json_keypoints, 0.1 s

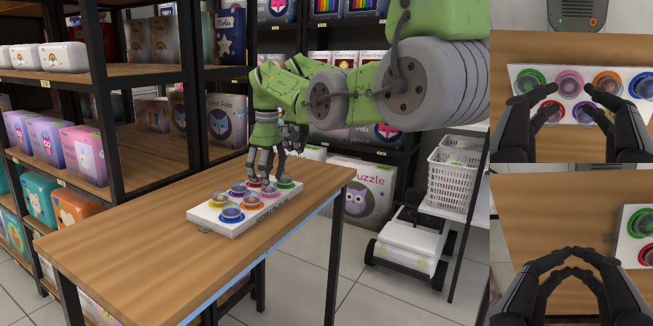R 492 -267 91, 0 -1 -100, -1 100 -1, 0, tips 18 -5 146, 18 8 146, -18 7 146, -18 -6 146. L 447 -32 78, 0 0 -100, -1 100 0, 38, tips 19 26 147, 18 -28 147, -18 -26 147, -18 26 147. Base. Camera -18 649 403, 59 -74 -33, -79 -62 -2
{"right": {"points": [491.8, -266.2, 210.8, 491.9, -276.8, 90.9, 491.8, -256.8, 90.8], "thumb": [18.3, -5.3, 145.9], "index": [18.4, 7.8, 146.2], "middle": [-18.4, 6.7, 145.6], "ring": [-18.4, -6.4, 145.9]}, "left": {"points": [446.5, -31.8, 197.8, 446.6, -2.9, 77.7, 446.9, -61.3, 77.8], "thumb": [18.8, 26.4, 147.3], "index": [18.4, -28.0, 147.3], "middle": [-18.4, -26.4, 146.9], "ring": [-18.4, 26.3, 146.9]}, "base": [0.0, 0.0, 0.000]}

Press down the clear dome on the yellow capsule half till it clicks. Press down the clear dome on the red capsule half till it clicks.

{"right": {"points": [505.0, -212.2, 211.6, 505.0, -222.6, 91.6, 504.8, -202.6, 91.6], "thumb": [18.3, -2.8, 144.4], "index": [18.4, 3.8, 144.6], "middle": [-18.4, 3.4, 144.3], "ring": [-18.4, -3.4, 144.1]}, "left": {"points": [470.3, -2.0, 211.6, 470.3, 22.3, 91.6, 470.4, -26.4, 91.6], "thumb": [18.8, 19.9, 147.2], "index": [18.4, -21.3, 147.3], "middle": [-18.4, -20.4, 146.8], "ring": [-18.4, 20.3, 146.8]}, "base": [0.1, 0.1, 0.000]}
